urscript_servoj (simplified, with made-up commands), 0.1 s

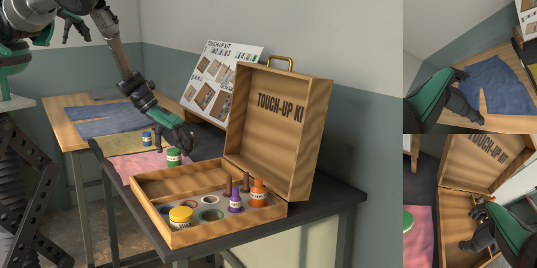R joints 7 107 -54 129 27 -58 128, 279 -486 116, 1 -1 -100, 48 -88 1, 66, tips 15 6 125, 21 88 126, 4 87 125, -12 88 122, -28 89 109. L joints 67 71 -48 116 -112 82 -141, 479 287 383, 0 0 -100, -100 1 0, 96, tips 15 12 123, 21 -106 124, 4 -106 125, -13 -107 122, -28 -104 102. Torso joints 386. Base. Camera -451 -1261 509, 70 64 -31, 66 -75 -3
right: servoj([0.1295, 1.8762, -0.9457, 2.2482, 0.4704, -1.0195, 2.2389])
right: rq_move(78)
right: set_thumb([0.015, 0.006, 0.125])
right: set_index([0.021, 0.088, 0.126])
right: set_middle([0.004, 0.087, 0.125])
right: set_ring([-0.012, 0.088, 0.122])
right: set_little([-0.028, 0.089, 0.109])
left: servoj([1.1742, 1.2367, -0.8405, 2.0273, -1.9630, 1.4348, -2.4536])
left: rq_move(0)
left: set_thumb([0.015, 0.012, 0.123])
left: set_index([0.021, -0.106, 0.124])
left: set_middle([0.004, -0.106, 0.125])
left: set_ring([-0.013, -0.107, 0.122])
left: set_little([-0.028, -0.104, 0.102])
set_torso([0.386])
set_base([0.000, 0.000, 0.0000])

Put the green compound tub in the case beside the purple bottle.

right: servoj([0.1366, 1.7539, -0.8551, 2.2369, 0.4894, -1.1250, 2.1254])
right: rq_move(77)
right: set_thumb([0.015, 0.005, 0.125])
right: set_index([0.021, 0.089, 0.126])
right: set_middle([0.004, 0.088, 0.125])
set_base([0.000, 0.000, 0.0001])
